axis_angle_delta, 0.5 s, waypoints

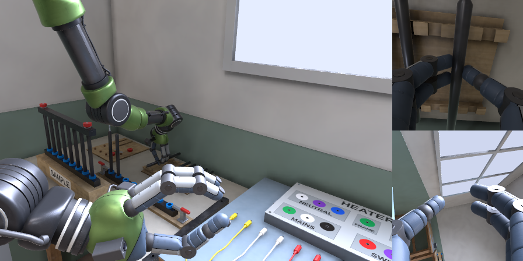R 405 -220 423, 97 0 25, -25 0 97, 30, tips 0 -24 146, 12 23 147, -12 23 147. L 299 663 57, -1 0 -100, -71 70 1, 8, tips 0 12 144, 12 -12 146, -12 -12 146. Base. Camera 357 -504 619, 8 94 -34, 100 -8 3

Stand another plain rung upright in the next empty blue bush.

right position: 0.0 -0.1 0.0; thumb: 0.0 0.0 0.0; index: 0.0 0.0 0.0; middle: 0.0 0.0 0.0
left position: 2.7 -4.5 9.3; rotation: -0.25 0.86 -0.44 20.3; gripper: 0.0; thumb: 0.0 -2.0 -1.0; index: 0.0 1.9 -0.9; middle: 0.0 1.9 -0.9
base: 0.0 0.0 0.0
